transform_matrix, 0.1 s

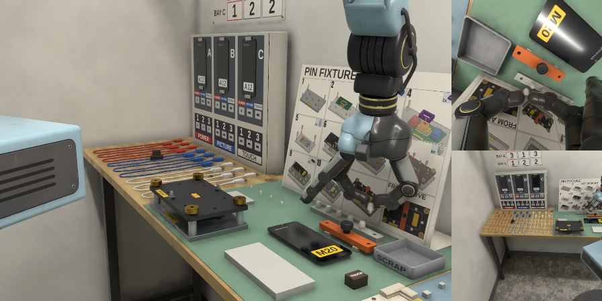R 647 -310 69, 18 3 -98, 2 100 4, 4, tips 0 -16 158, 30 110 169, 0 12 161, -30 112 168. Base. Camera -136 -481 350, 83 51 -23, 52 -85 0
matrix: -0.984 0.024 0.175 0.647 0.030 0.999 0.032 -0.310 -0.174 0.037 -0.984 0.069; gripper: 0.004; thumb: 0.000 -0.016 0.158; index: 0.030 0.110 0.169; middle: 0.000 0.012 0.161; ring: -0.030 0.112 0.168
base: 0.000 0.000 0.000

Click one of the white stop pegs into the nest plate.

matrix: -0.985 0.024 0.172 0.644 0.031 0.999 0.033 -0.272 -0.171 0.038 -0.985 0.099; gripper: 0.000; thumb: 0.000 -0.008 0.154; index: 0.030 0.107 0.171; middle: 0.000 0.000 0.154; ring: -0.030 0.104 0.173
